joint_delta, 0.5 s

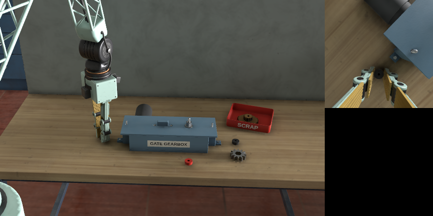R joints 26 36 130 0 14 -152, 552 -252 30, 0 0 -100, -81 -59 0, 25. Torso joints 150. Base. Camera -731 -521 884, 87 3 -50, 4 -100 1

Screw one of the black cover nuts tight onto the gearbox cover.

R525435472501591446496 B500500500
